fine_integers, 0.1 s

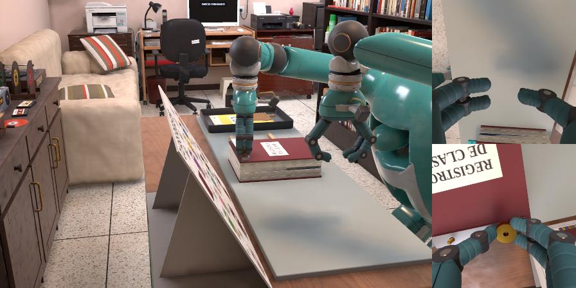R 574 3 94, 0 0 -100, 29 96 0, 16, tips 0 -16 145, 12 16 146, -12 18 147. L 469 268 147, -1 1 -100, 100 -10 -1, 30, tips 0 24 129, 12 -23 131, -12 -23 130. Base. Camera 932 1011 488, -26 -90 -34, -96 27 0
57441,294,9428,-4584,-31076,75,1592,0,-1627,14503,1151,1554,14561,-1152,1796,14667,46894,26830,14678,-23173,-21053,-32,3003,0,2445,12921,1151,-2254,13075,-1151,-2281,13050,0,0,0

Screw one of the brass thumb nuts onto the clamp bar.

57498,207,9439,-11914,-29079,126,116,0,26,13752,1152,501,14159,-1152,94,14067,46929,26823,14644,-23169,-21049,-26,3000,0,2438,12923,1151,-2316,13076,-1152,-2221,13048,2,-6,-1
